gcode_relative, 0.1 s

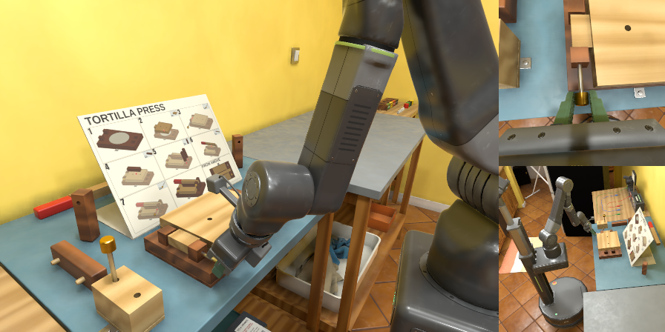R 454 159 50, 48 -18 -86, -13 -98 13, 24. Base. Camera 202 556 429, 43 -82 -37, -88 -47 2

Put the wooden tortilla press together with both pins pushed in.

G91 G1 X0.0 Y0.0 Z0.0 A0.0 B0.0 C0.0 S35.3
